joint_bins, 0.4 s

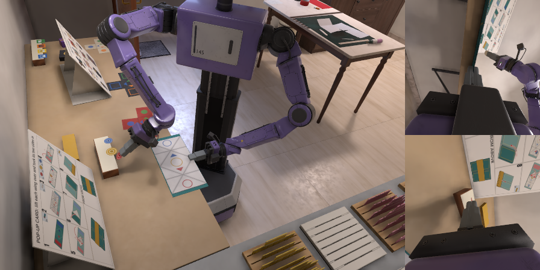R joints 103 17 40 102 26 97 27, 537 -218 908, 52 -58 -63, 41 -47 78, 0. L joints 38 36 67 90 -115 64 37, 379 5 801, 66 -75 0, 0 0 100, 1. Torso joints 829. Base. Camera 1204 221 1726, -72 -16 -68, -29 95 8

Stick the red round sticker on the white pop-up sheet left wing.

102 102 169 87 169 117 107 0 128 128 128 128 128 128 128 0 128 128 128 128
